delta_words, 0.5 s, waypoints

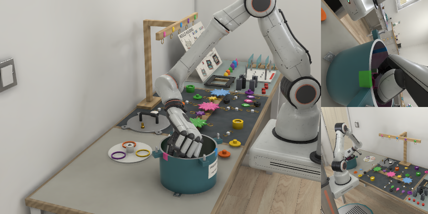R 36 724 1257, -36 84 -41, 74 -1 -67, 22, tips 21 36 176, 21 94 178, 9 64 90, -14 61 80, -31 59 73. Base. Camera 790, -1 37 93, 100 3 0

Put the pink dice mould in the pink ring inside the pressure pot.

R right 1 down 19 away 1 tipaway 0 close 15t501508499i501493499m500501499r499500499l500501499 B500500500
